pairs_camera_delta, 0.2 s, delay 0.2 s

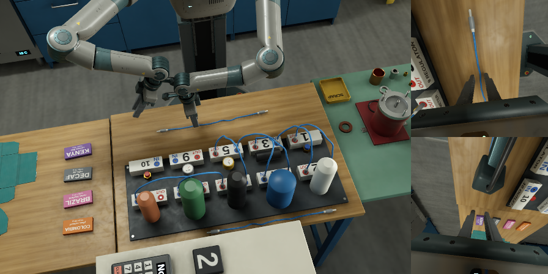R -282 -105 1696, -45 55 70, 17 82 -54, 28. L -45 -69 1812, 16 52 84, -17 -83 54, 28. Base. Camera 2326, -5 -54 -84

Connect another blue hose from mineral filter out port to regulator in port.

R: position x=+63 y=+26 z=+53 rotation rx=+0.7 ry=+3.7 rz=-2.2 | L: position x=+118 y=-21 z=+6 rotation rx=+2.1 ry=+8.4 rz=-5.5 | base forward=+0 left=+0 turn_left=+0.0
